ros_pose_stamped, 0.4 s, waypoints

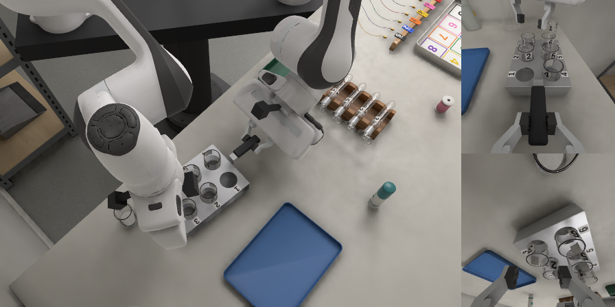R 768 -69 897, 3 18 -98, -100 0 -3, 50. L 646 103 861, 45 -76 -48, -86 -51 0, 20. Camera 1028 -18 1589, -44 9 -89, 17 99 1
right_pose: {position: {x: 0.7681, y: -0.0685, z: 0.8965}, orientation: {x: -0.704, y: 0.705, z: 0.052, w: 0.072}}
right_gripper: {position: 0.0496}
left_pose: {position: {x: 0.6460, y: 0.1029, z: 0.8606}, orientation: {x: 0.746, y: -0.425, z: 0.445, w: 0.253}}
left_gripper: {position: 0.0198}

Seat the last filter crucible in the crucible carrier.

right_pose: {position: {x: 0.7630, y: -0.1190, z: 0.9042}, orientation: {x: -0.843, y: 0.535, z: 0.029, w: 0.040}}
left_pose: {position: {x: 0.6459, y: 0.1029, z: 0.8608}, orientation: {x: 0.746, y: -0.425, z: 0.446, w: 0.253}}
left_gripper: {position: 0.0000}
